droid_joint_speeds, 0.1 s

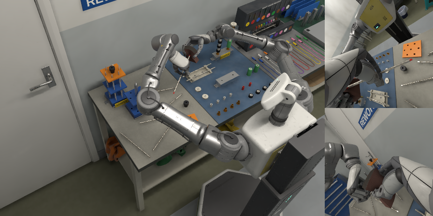R joints 75 51 -48 97 119 -42 48, 653 21 285, -46 81 -37, 87 50 0, 36, tips 13 20 135, 25 73 136, 7 71 136, -11 78 132. L joints 91 52 -61 87 139 -92 -93, 602 101 213, 13 -24 -96, 86 50 0, 0, tips 18 -43 121, 20 -59 122, 7 -49 68, -11 -47 60. Torso joints 567. Base. Camera -315 826 1362, 52 -34 -78, -54 -84 1

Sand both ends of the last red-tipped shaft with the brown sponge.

[0.10, 0.05, -0.09, 0.08, -0.12, -0.02, 0.09, 0.80, 0.000, 0.000, 0.000, 0.000, 0.000, 0.000, 0.000, 0.000, 0.000, 0.000, 0.000, 0.000, 0.01, 0.01, 0.00, 0.03, 0.00, 0.02, 0.02, 1.00, 0.000, 0.000, 0.000, 0.000, 0.000, 0.000, 0.000, 0.000, 0.000, 0.000, 0.000, 0.000, 0.001, 0.000, 0.000, 0.00]
